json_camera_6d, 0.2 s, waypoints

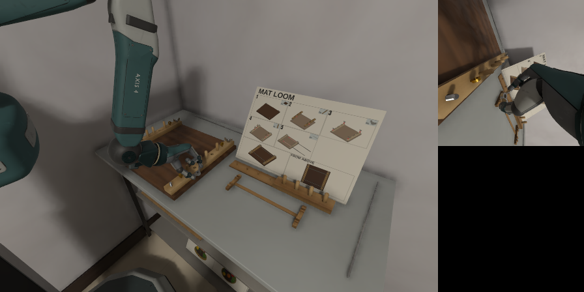R -74 79 650, 56 71 44, 45 -70 56, 20, tips 15 22 124, 16 70 125, 7 44 67. Base. Camera 526, -4 -82 -57
{"arm": {"position": [-0.074, 0.079, 0.650], "rotation": [-0.699, 0.114, 0.706, 0.449, -0.698, 0.558], "gripper": 0.020, "thumb": [0.015, 0.022, 0.124], "index": [0.016, 0.070, 0.125], "middle": [0.007, 0.044, 0.067]}, "base": [0.000, 0.000, 0.000]}

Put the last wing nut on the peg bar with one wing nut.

{"arm": {"position": [-0.130, 0.091, 0.650], "rotation": [-0.792, 0.123, 0.598, 0.416, -0.608, 0.676], "gripper": 0.005, "thumb": [0.016, 0.027, 0.123], "index": [0.016, 0.065, 0.124], "middle": [0.007, 0.044, 0.067]}, "base": [0.000, 0.000, 0.000]}
